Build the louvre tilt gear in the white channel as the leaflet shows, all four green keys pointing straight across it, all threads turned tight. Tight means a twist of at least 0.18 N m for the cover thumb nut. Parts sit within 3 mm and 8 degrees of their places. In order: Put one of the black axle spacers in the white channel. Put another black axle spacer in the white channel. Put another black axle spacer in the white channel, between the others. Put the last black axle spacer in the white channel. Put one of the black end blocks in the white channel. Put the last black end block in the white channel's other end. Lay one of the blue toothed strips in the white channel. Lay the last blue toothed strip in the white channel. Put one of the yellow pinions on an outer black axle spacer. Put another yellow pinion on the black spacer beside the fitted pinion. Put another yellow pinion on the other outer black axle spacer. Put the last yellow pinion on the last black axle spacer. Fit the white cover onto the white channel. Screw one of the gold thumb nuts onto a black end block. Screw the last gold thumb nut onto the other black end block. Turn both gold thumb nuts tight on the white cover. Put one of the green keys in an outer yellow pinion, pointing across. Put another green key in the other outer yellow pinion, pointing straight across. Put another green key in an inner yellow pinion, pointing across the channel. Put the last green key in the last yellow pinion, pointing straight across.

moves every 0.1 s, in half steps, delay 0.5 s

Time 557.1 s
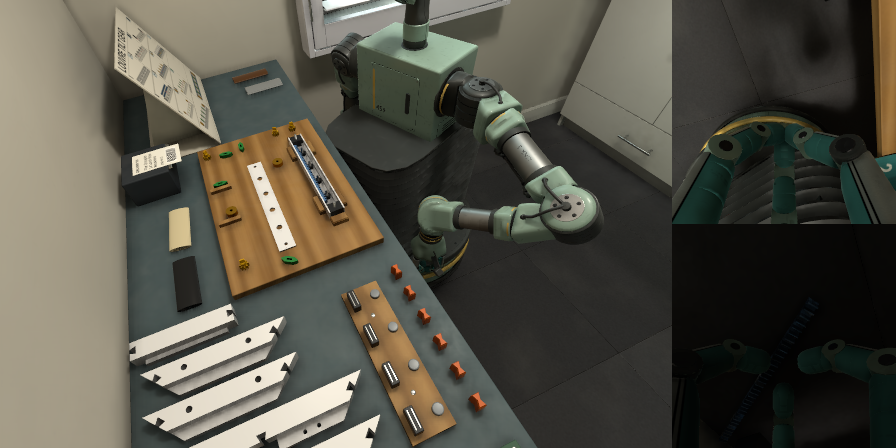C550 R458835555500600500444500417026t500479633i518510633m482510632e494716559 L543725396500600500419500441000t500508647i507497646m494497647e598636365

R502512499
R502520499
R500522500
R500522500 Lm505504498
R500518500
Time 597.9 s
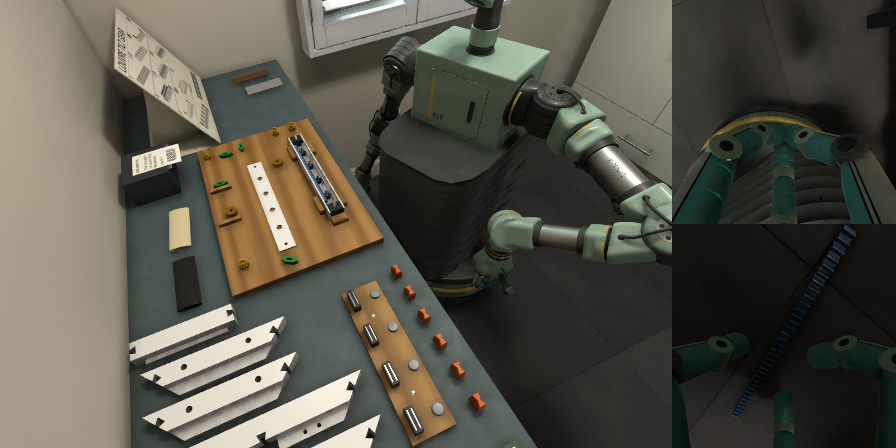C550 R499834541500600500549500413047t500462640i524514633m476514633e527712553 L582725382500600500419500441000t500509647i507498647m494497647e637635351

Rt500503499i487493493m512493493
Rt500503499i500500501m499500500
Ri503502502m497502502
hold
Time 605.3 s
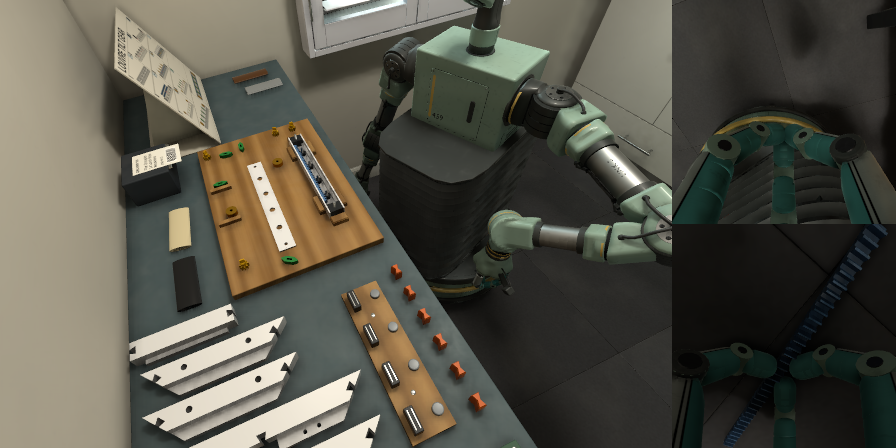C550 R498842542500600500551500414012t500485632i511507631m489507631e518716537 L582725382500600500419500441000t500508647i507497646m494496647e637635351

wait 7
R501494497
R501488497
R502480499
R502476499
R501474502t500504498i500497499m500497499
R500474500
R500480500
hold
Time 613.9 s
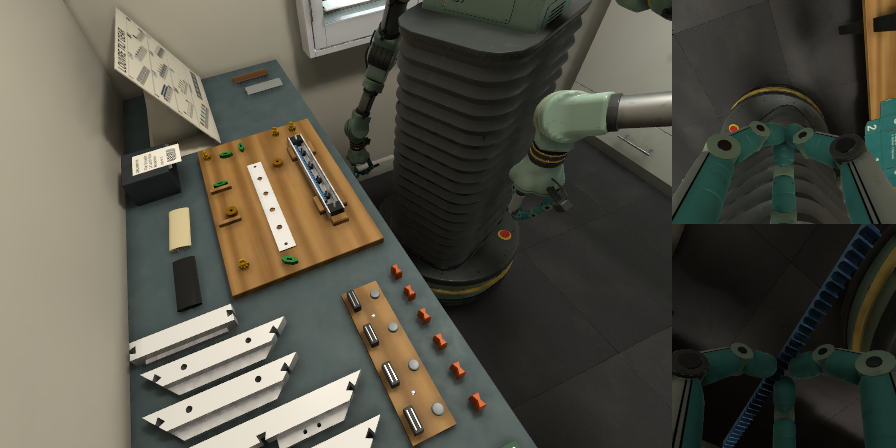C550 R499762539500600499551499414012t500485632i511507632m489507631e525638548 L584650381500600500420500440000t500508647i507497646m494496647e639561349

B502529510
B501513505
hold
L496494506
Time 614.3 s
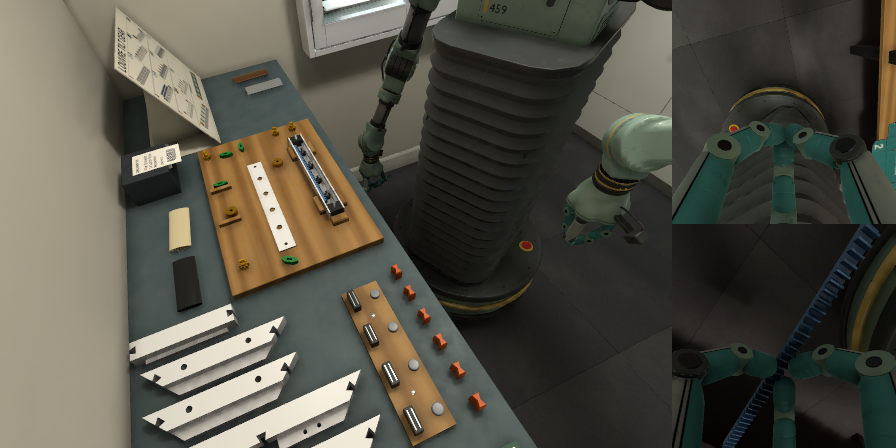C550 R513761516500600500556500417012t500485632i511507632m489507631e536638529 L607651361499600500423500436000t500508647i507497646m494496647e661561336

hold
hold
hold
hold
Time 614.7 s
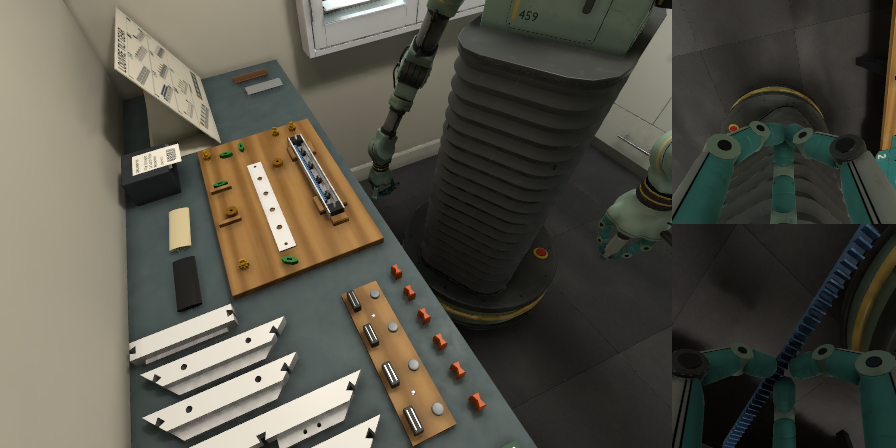C550 R519761506500600500558500419012t500485632i511507632m489507631e543638517 L617651354499600500425500434000t500508647i507497646m494496647e673561328

Lm504503497
hold
hold
hold
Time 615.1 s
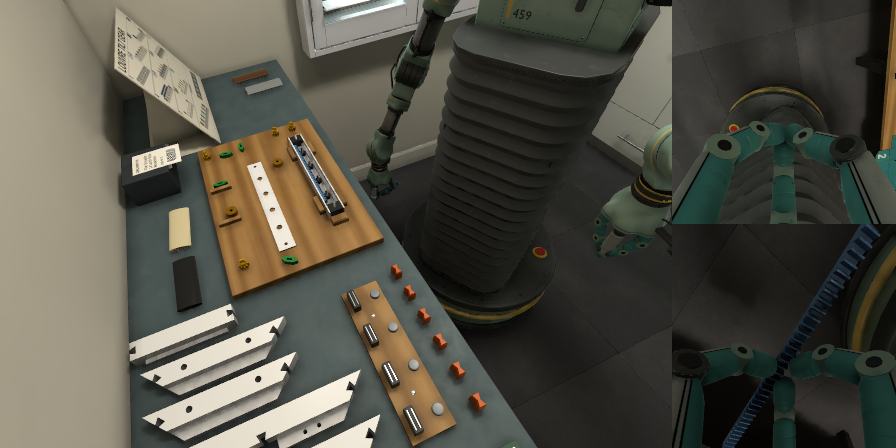C550 R519762506500600500558500419012t500485632i511507632m489507631e543638517 L616651355500600500425500434000t500508647i507497646m494496647e673561329

hold
R500486496500504500500
R501472491500508500500
R501454487500512500500
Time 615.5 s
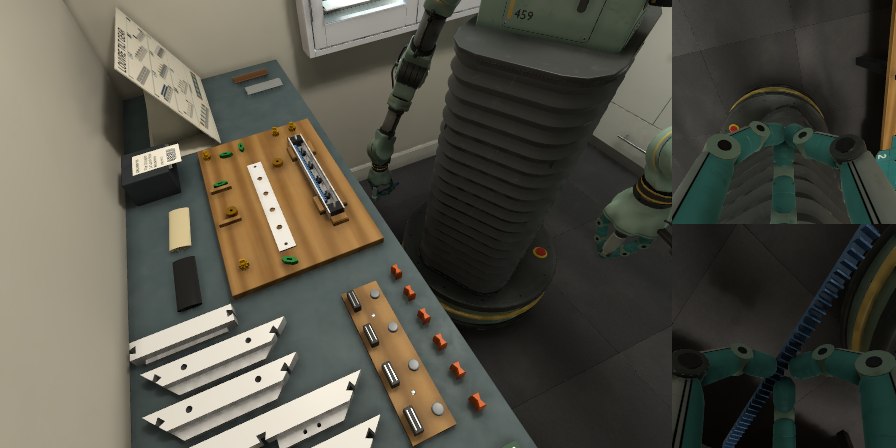C550 R519762506500600500558500419012t500485632i511507632m489507631e543638517 L616651355500600500425500434000t500508647i507497646m494496647e674561328

R499438481500518500500
R499420475500522500500
R499406470500526500500
R501394468500528500500 Li495503498
R500390466500530500500e548476546
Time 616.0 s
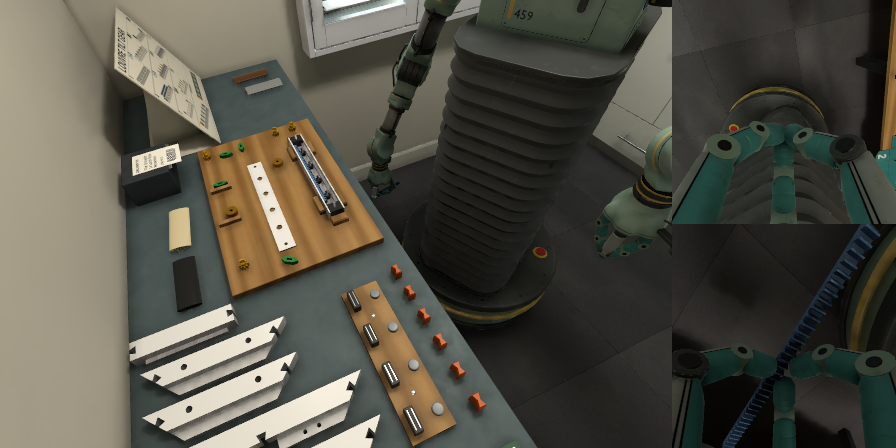C550 R519759505500600500556500417012t500485632i511507632m489507631e544637519 L616651355500600500425500434000t500508647i507497646m494496647e674561328

R499394468500530500500
R499404470500528500500t500503498i499497498m500497500
R499416475500524500500
R500428477500520500500
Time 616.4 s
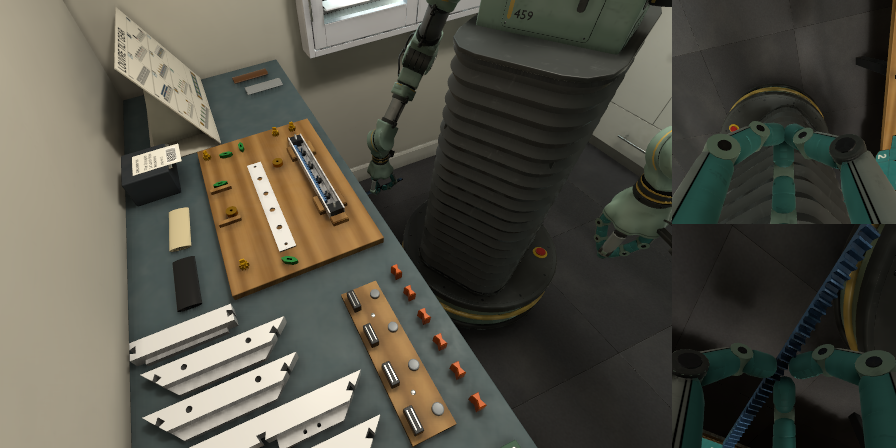C550 R519747501500600500546500411012t500485632i511507632m489507631e550633529 L616651355500600500425500434000t500508647i507497646m494496647e674561328

R500444483500516500500
R501458487498512501500
R502474493
hold
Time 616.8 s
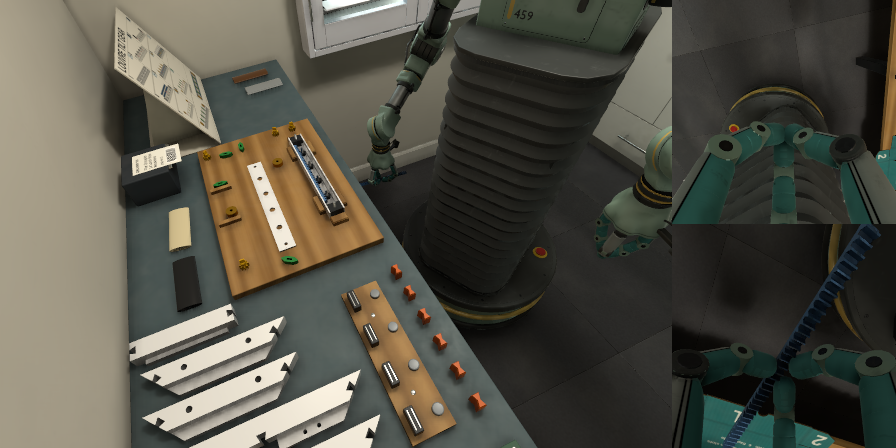C550 R519733497500600500533500405012t500485632i511507632m489507631e557630536 L616651355500600500425500434000t500508647i507497647m494496647e674561328

hold
hold
hold
Re489496504
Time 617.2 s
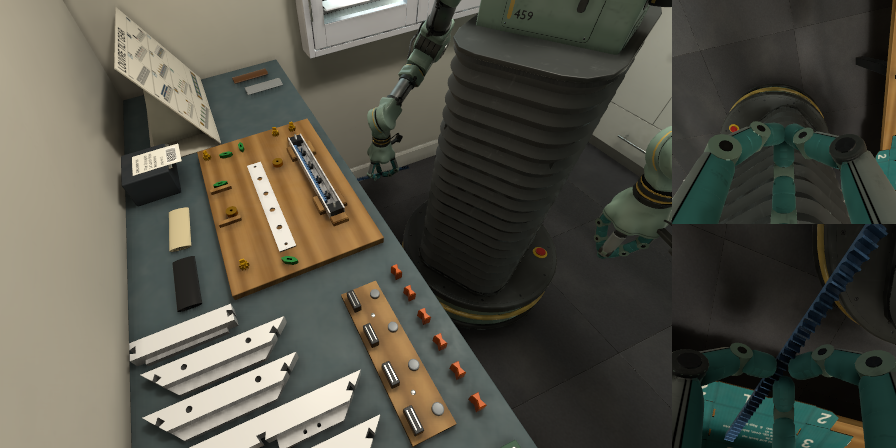C550 R519722493500600500522500403012t500484632i511507631m488507632e560628538 L616651355500600500425500434000t500508647i507497647m494496647e674561328

R500498500e458484518
Re429472531
Re408464535
Rt500504498i500497499m501497498e400462530
Re397460522
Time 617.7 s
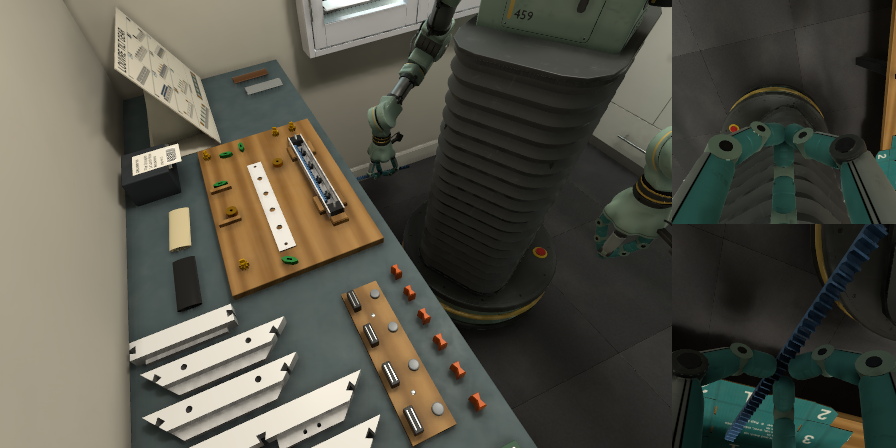C550 R519721493500600500522500402012t500484632i511507631m488507632e560628538 L616651355500600500425500434000t500508647i507497647m494496647e674561328

Re396460514
Re397462505
Re401464497
R501498502e407466491 Lm505503497
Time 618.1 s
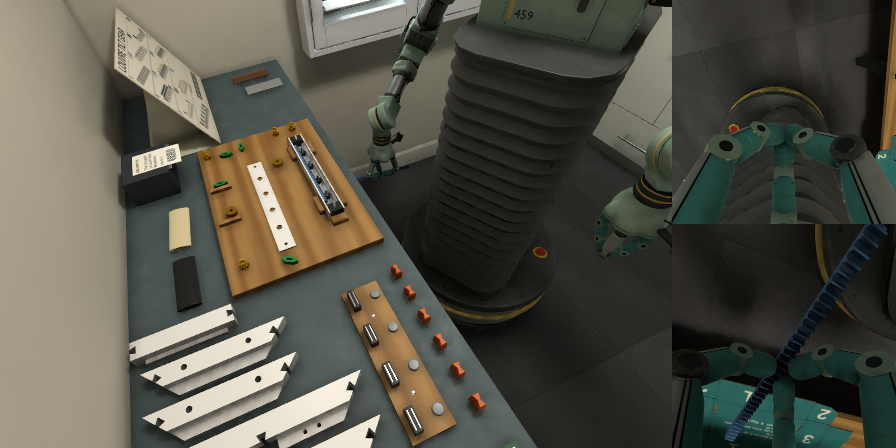C550 R519721493500600500522500402012t500484632i511507631m488507632e552625542 L616651355500600500425500434000t500508647i507497647m494496647e674561328

Re411468485 Lt500497498
Re415470479
Re420472475
Re425476471
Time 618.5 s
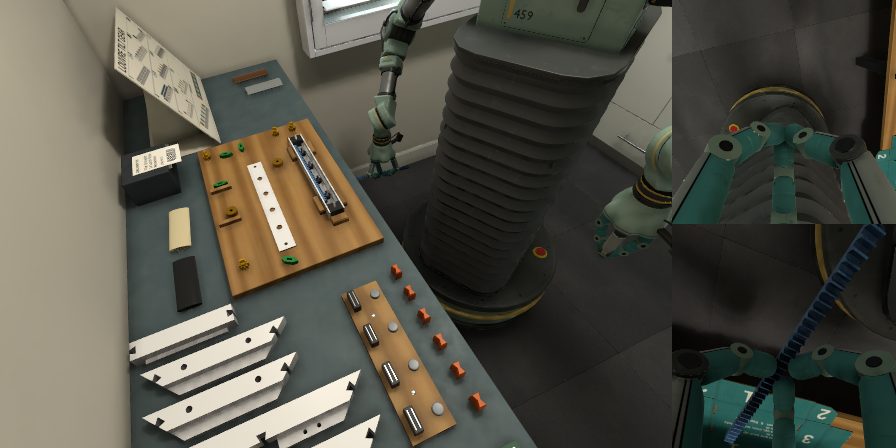C550 R519721493499600500522500402012t500485632i511507631m488507632e536618545 L616651355500600500425500434000t500508647i507497647m494496647e674561328

Re430478469
Re436480467
Re442480464
Re445482463
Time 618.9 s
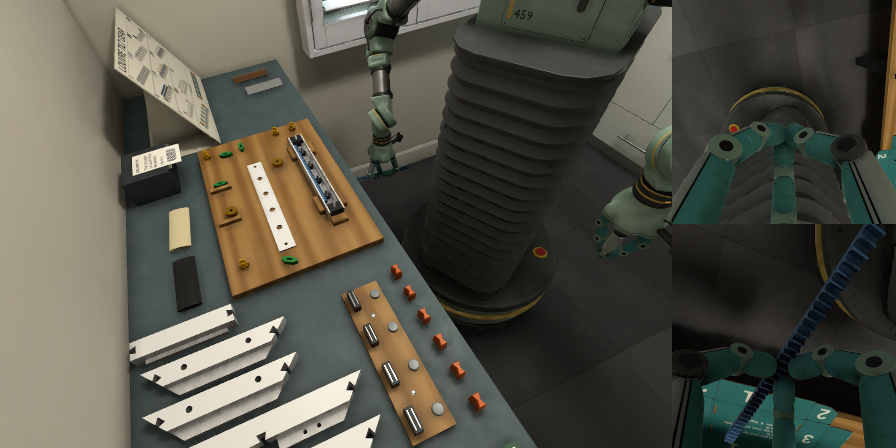C550 R519721492500600500522500402012t500485632i511507631m488507632e522613543 L616651355500600500425500434000t500509646i507497646m494497647e674561328

Re449484462
R501498502e451486461
Ri501497500e453486460
Re456488459
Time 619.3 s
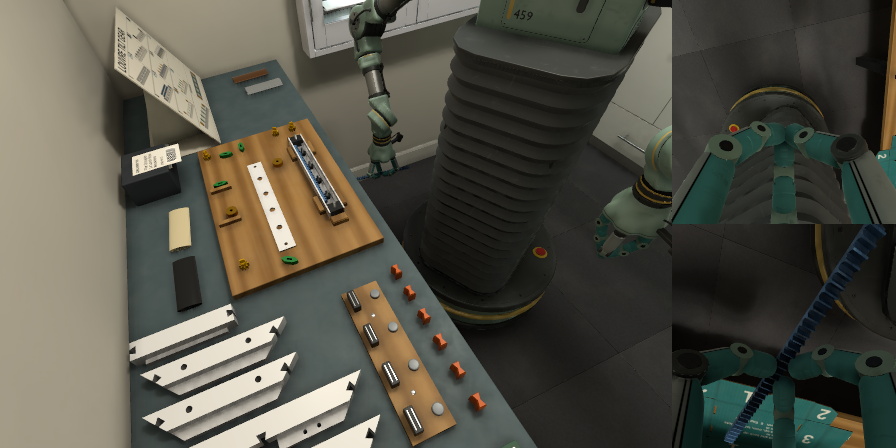C550 R519721493500600500522500402012t500485632i511507631m488507632e511610538 L616651355500600500425500434000t500509646i507498646m494497647e674561328

Re460490457
hold
R501498502502500499500
hold
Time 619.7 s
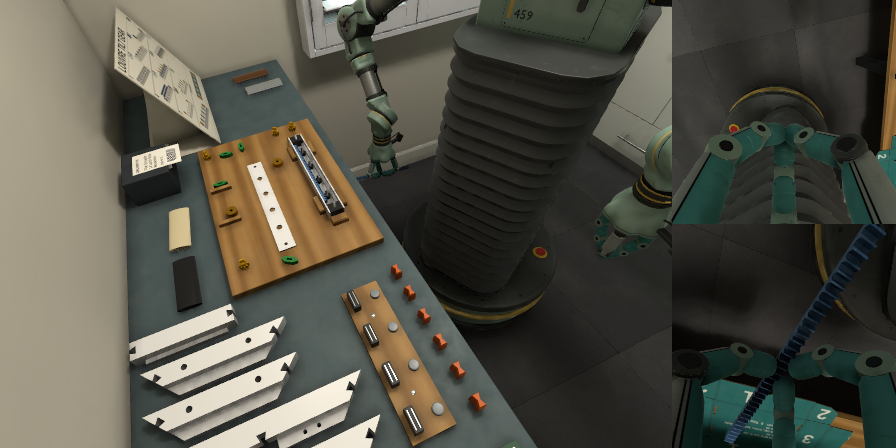C550 R519721493500600500522500402012t500485632i511507631m488507632e502607532 L616651355500600500425500434000t500509646i507498646m494497647e674561329

R501498502
hold
Li496502498
hold
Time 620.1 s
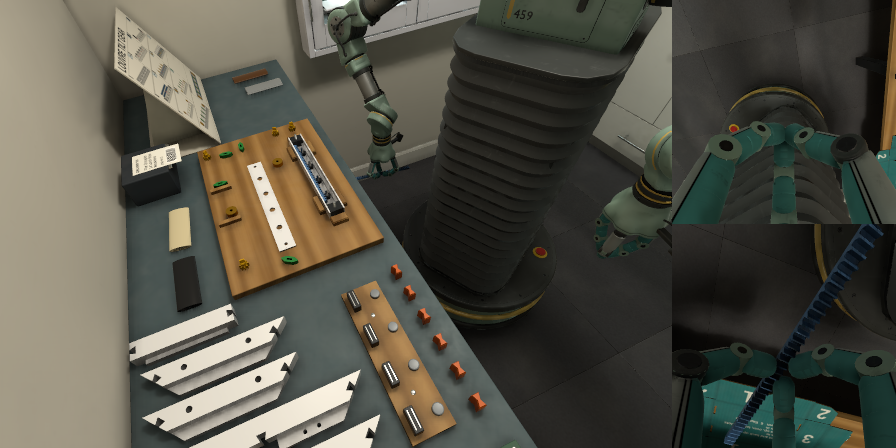C550 R519721493500600499522500402012t500484632i511506632m488507632e496605526 L616651355500600500425500434000t500509646i507498646m494497647e674561328

Lt500496499
R500490494498494501500
R499480487498488501500e486490490
R499466475498476501500 Lt500496498
R497456465500468500500
R498446456500460500500
R497440452500456500500
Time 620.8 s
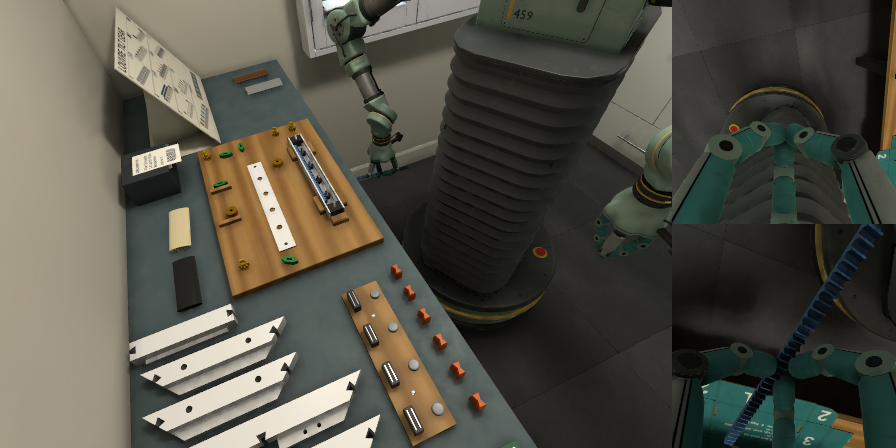C550 R519721493500600500522500402012t500484632i511506632m488507632e495605525 L616651355500600500425500434000t500509647i507497646m494497647e674561329

R497438452500454500500
R496436450500452500500
R498434449500452500500
R498434449500452500500
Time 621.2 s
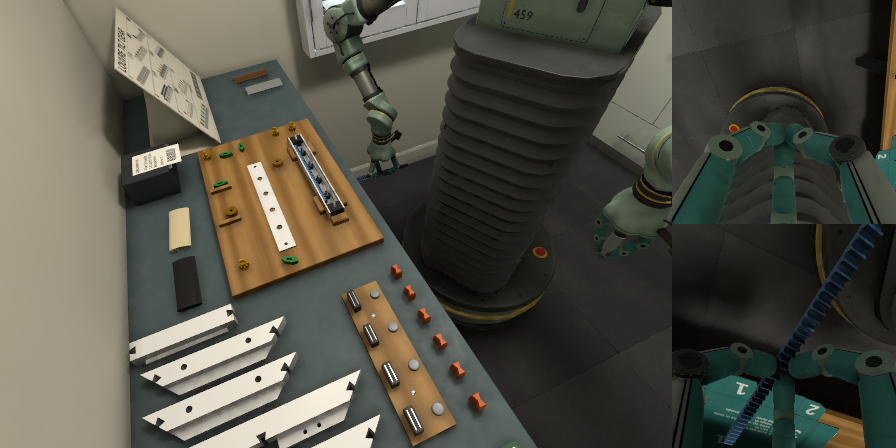C550 R518717490500600499532500405012t500484632i511506632m488507632e493603524 L616651355500600500425500434000t500508647i507497647m494496647e674561329

R500434449500452500500
R500432449500452500500
R502432448500450500500
R502430448500450500500
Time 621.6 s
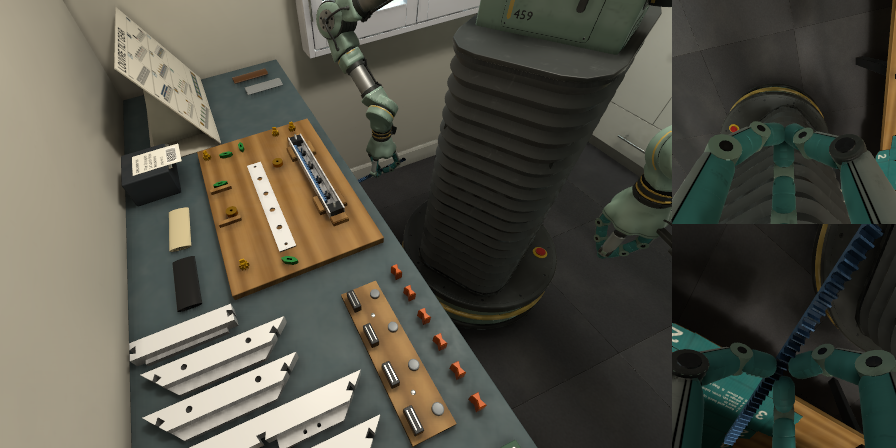C550 R518708482500600500554500416012t500484632i512506632m488507632e489599521 L616651355500600500425500434000t500508647i507497647m494496647e674561328

R502430448500450500500
R503428447501450502500
R503426447501450502500
R505424447500448500500
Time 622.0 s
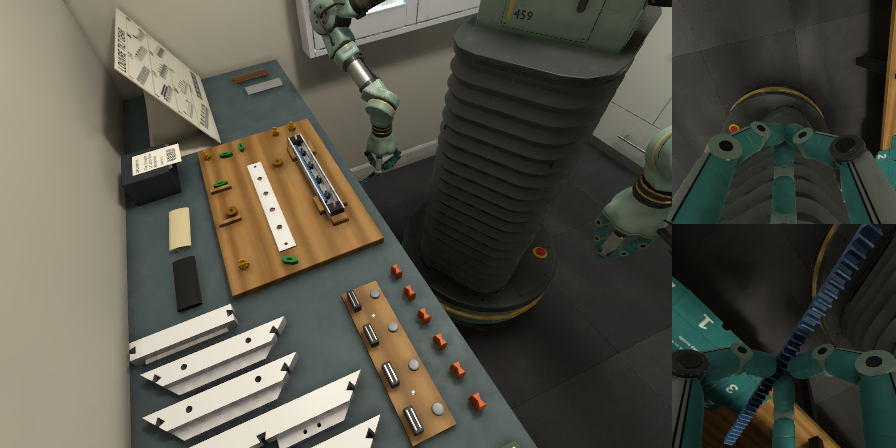C550 R517699475500600500572500431012t500484632i512506632m488507632e485595518 L616651355500600500425500434000t500508647i507497647m494496647e674561329

R506424448500448500500
R507424446500448500500
R507422446500450500500
R507420444500450500500
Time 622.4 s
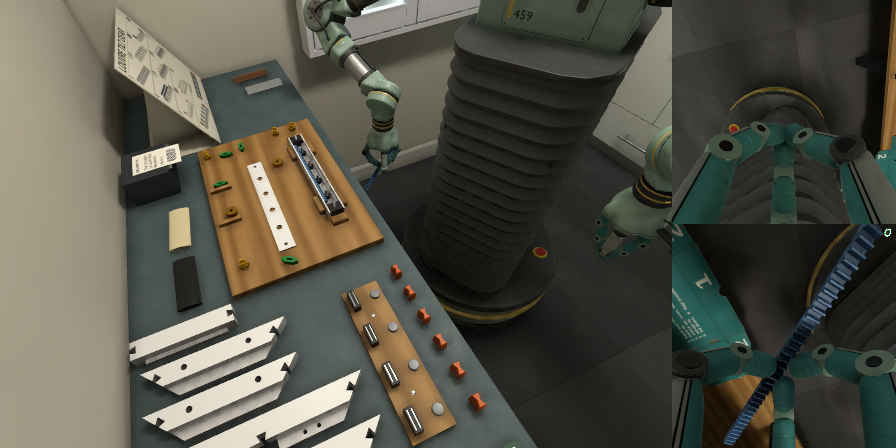C550 R518687465500600500590500456012t500484632i512506632m488507632e481592514 L616651355500600500425500434000t500508647i507497647m494496647e674561329

R505420445500450500500
R507420444500450500500
R504420443500452500500
R503420441500454500500
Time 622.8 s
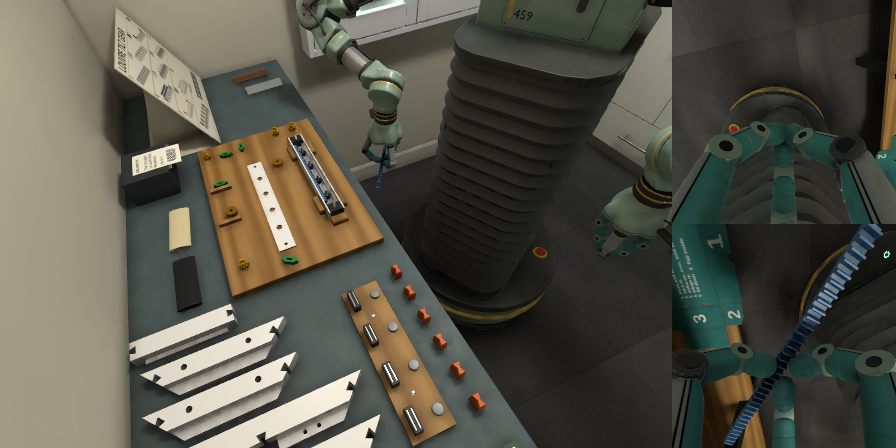C550 R518675456500600500599500483012t500484632i512506632m488507632e478589507 L616651355500600500425500434000t500508647i507497647m494496647e674561329

R498420439500456500500
R497420437500458500500
R495420436500458500500
R492420434501460502500
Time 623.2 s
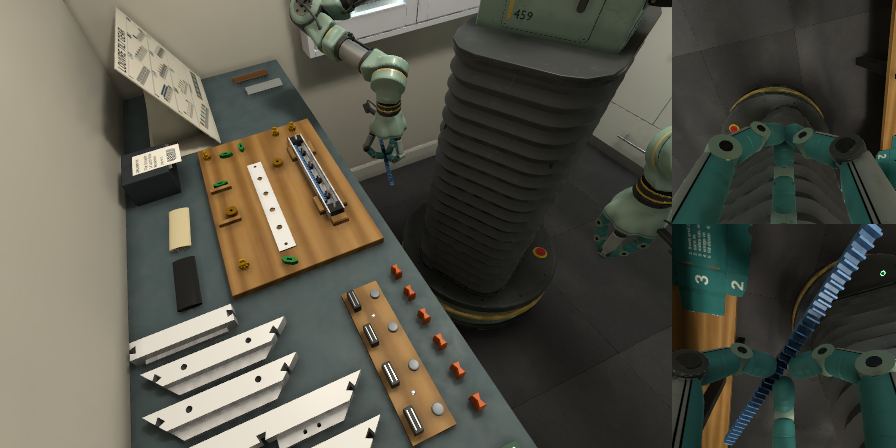C550 R519663447500600500599500511012t500484632i512506632m488507632e474586498 L616651355500600500425500434000t500508647i507497647m494496647e674561329

R490422433500462500500
R488426434500462500500
R485430433500464500500
R483434432500462500500
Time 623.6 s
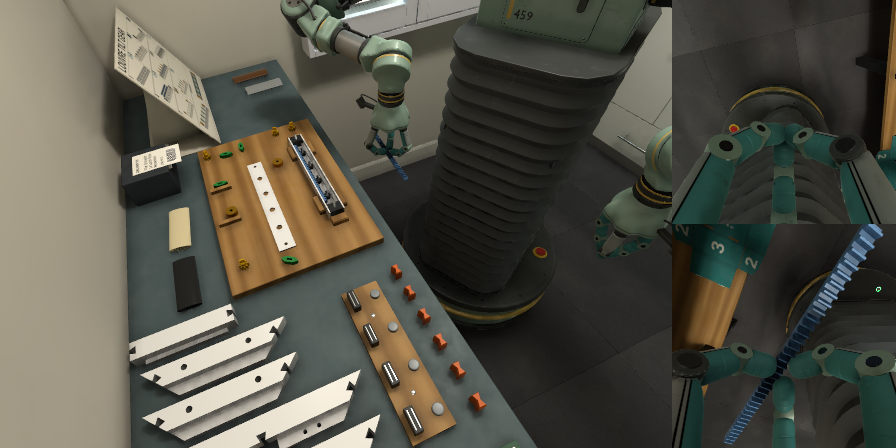C550 R519650437500600500594500535012t500484632i512506632m489507632e471579487 L616651355500600500425500434000t500508647i507497647m494496647e674561329

R480442431500462500500
R477448429500460500500
R477456429498460501500
R476462432498458501500
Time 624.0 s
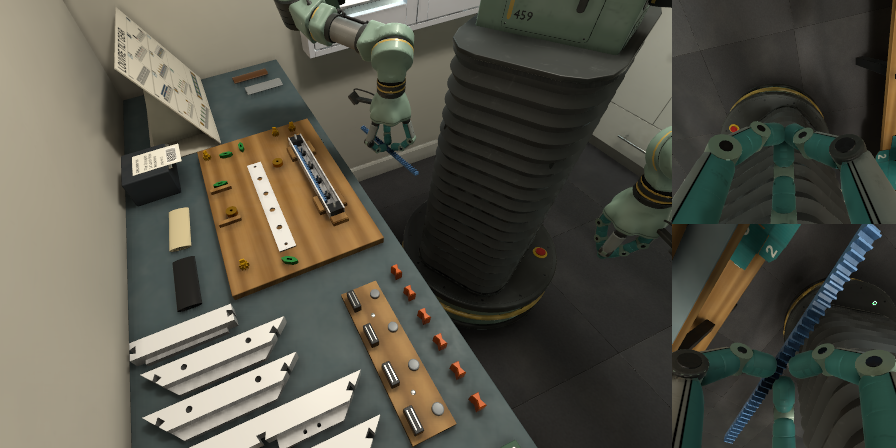C550 R517638427500600500584500554012t500484632i512506632m489506632e469571477 L616651355500600500425500434000t500508647i507497647m494496647e674561329

R474470433498456501500
R474476433500454500500i499497499
R473484433500452500500
R473490433498450501500
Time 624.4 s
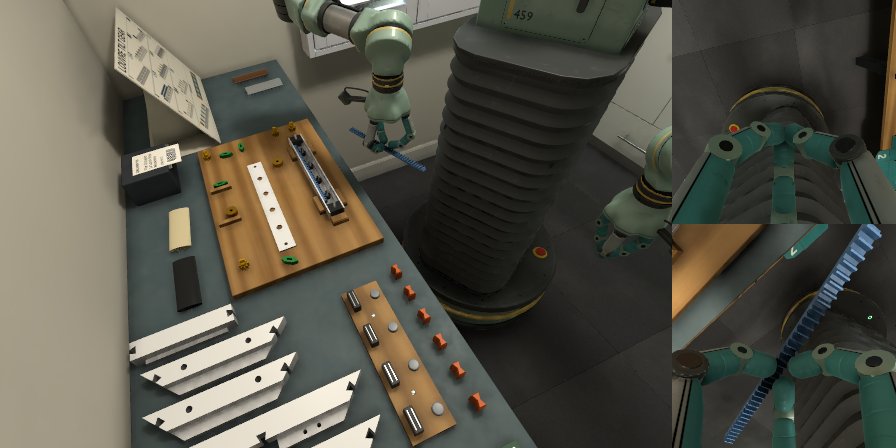C550 R514629415500600500571500571012t500484632i512506632m489506632e469564469 L616651355500600500425500434000t500508647i507497647m494496647e674561329

R473496433498450501500
R473502435498450501500
R471506436500450500500
R471510436501448502500
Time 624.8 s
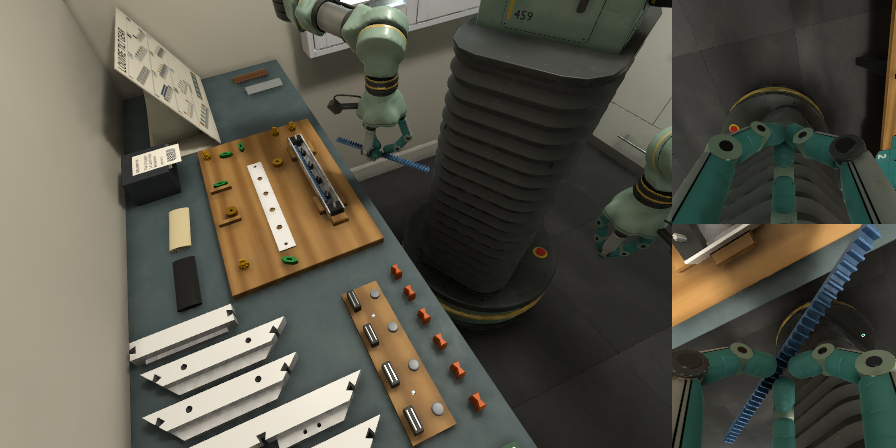C550 R511624406500600500555500584012t500484632i512506632m489506632e470562462 L616651355500600500425500434000t500508647i507497647m494496647e674561329

R471512436499448503500
R474516437498450501500
R474518437498450501500
R475520439498452501500
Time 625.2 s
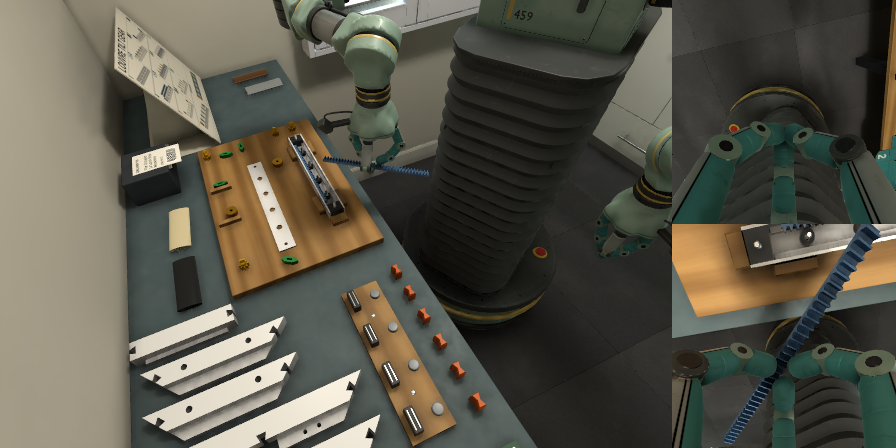C550 R506623393500600500527500596012t500484632i512506632m489506632e473564455 L616651355500600500425500434000t500508647i507497647m494496647e674561329

R476520443498454501500
R476520449500460500500
R482516458500466500500
R486512469498474501500
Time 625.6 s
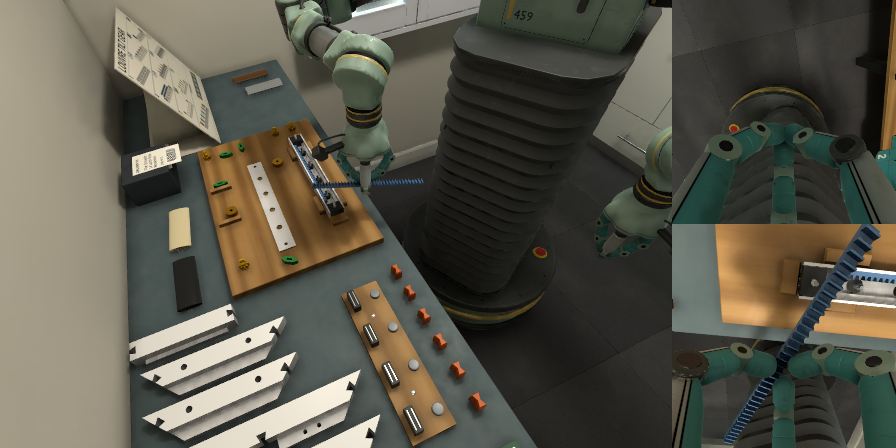C550 R501625382500600500499500600012t500484632i512506632m489506632e476568448 L616651355500600500425500434000t500508647i507497647m494496647e674561329

R493506481498484501500
R495502491
hold
hold
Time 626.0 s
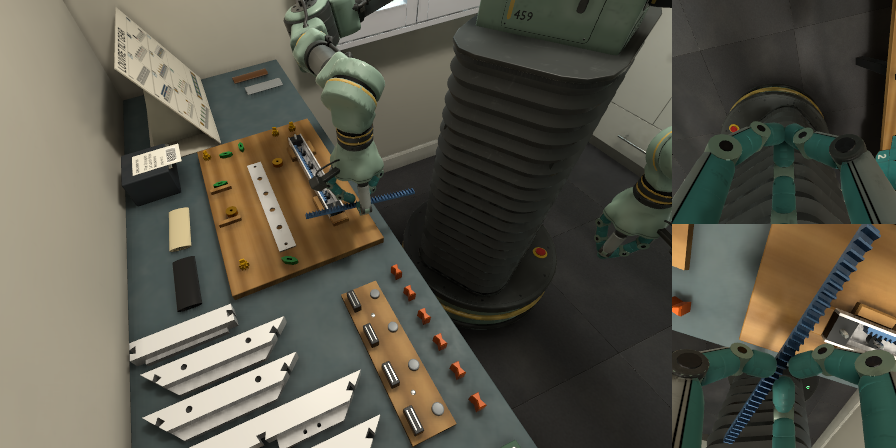C550 R498629374500600500476500597012t500484632i512506632m489506632e480573441 L616651355500600500425500434000t500508647i507497647m494496647e674561329

R501498502
hold
hold
R501498504500498500500
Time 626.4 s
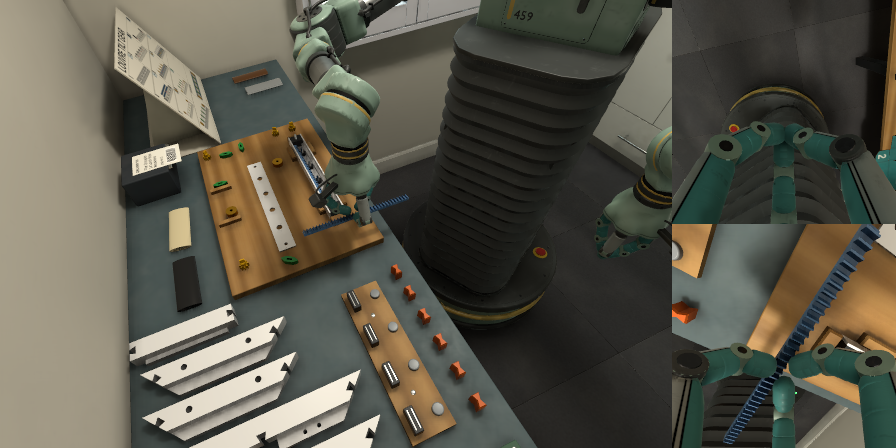C550 R496631368500600500463500593012t500484632i512506632m489506632e483575438 L616651355500600500425500434000t500508647i507497647m494496647e674561329

R500500504
R498506505
R495518504
R495532504
R495542504
R497546503
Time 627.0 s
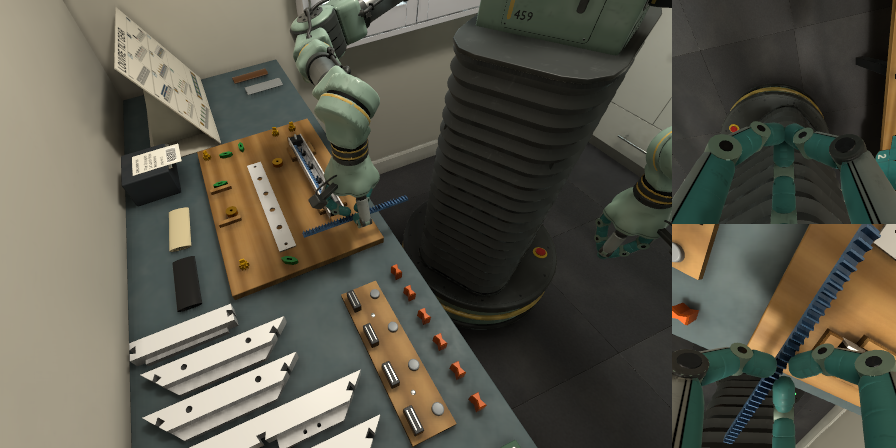C550 R496631368500600500462500593012t500484632i512506632m489506632e483575438 L616651355500600500425500434000t500508647i507497647m494496647e674561329

R497544503
R500540504i499497498m500498499
R499532503
R501526504
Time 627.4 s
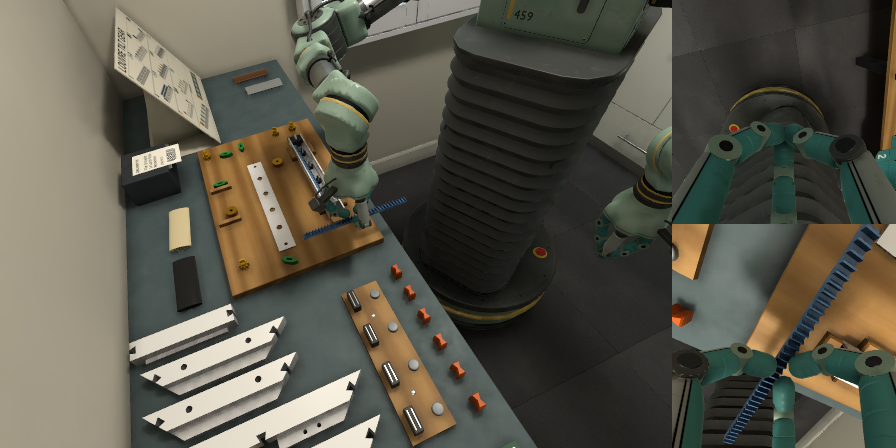C550 R495634368500600500462500592012t500484632i512506632m489506632e483577438 L616651355500600500425500434000t500508647i507497647m494496647e674561329

R501518502
R501512502
hold
hold
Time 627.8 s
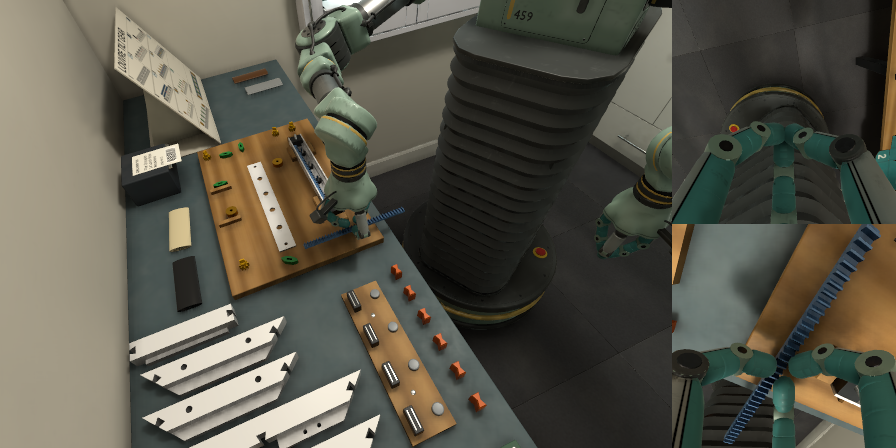C550 R495641368500600500462500592012t500484632i512506632m489506632e484582438 L616651355500600500425500434000t500508647i507497647m494496647e674561329

hold
R500498504
hold
hold
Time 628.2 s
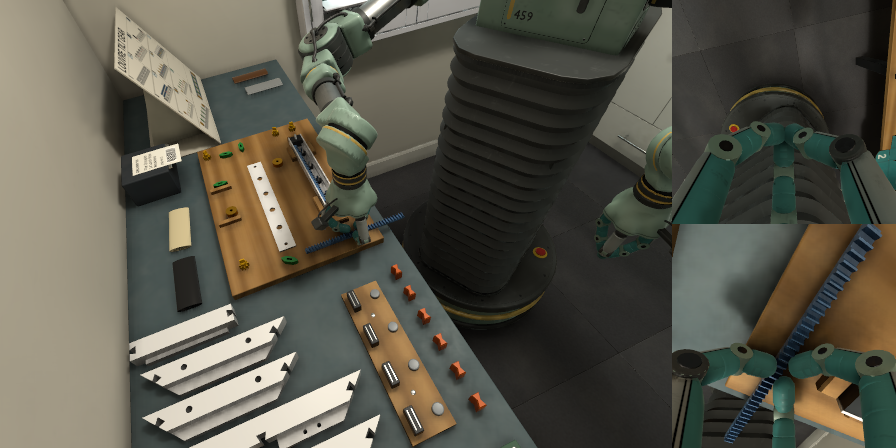C550 R495645368500600500462500592012t500484632i512506632m488507631e485585438 L616651355500600500425500434000t500508647i507497647m494496647e674561329

hold
hold
R500496504
Lm504503497
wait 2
Rt500503499m500498500
Rt500501499i500499499m500499500
Rt500499500i501500500m499500500
Rt500498500i502501500m498501500 Lm505503498
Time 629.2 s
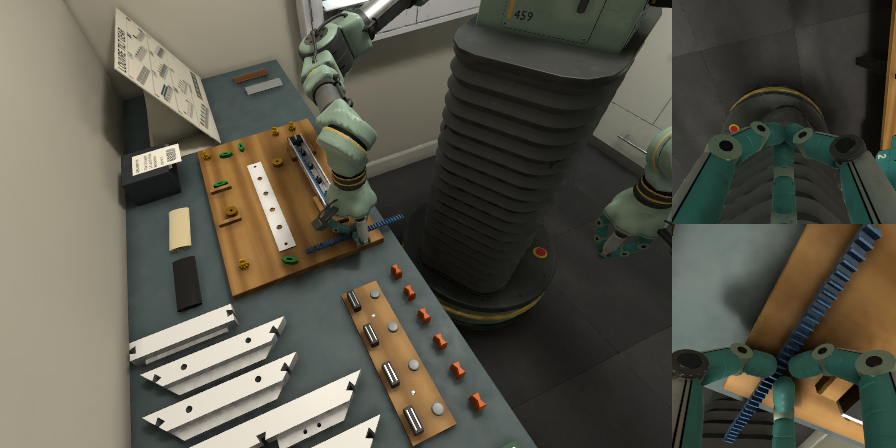C550 R495646368500600500462500592012t500484632i512506632m488507631e485585439 L616651355500600500425500434000t500508647i507497647m494496647e674561329

Rt500496500i503502500m497502500
Ri503502500m497502500
Rt500498500i504502500m497502500
Ri503502501m497502501
